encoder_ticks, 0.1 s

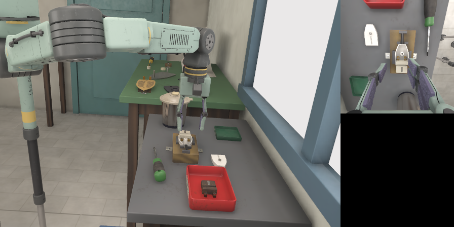R joints 32 105 -91 104 -75 85 141, 687 176 794, 0 0 -100, -94 -34 0, 53. Torso joints 546. Base. Camera 879 -623 1123, -29 89 -35, 94 33 6
2412,3248,1011,3231,1192,3017,3656,53,546,0,0,2048

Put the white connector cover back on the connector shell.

2395,3237,997,3128,1186,3031,3571,53,546,0,0,2048
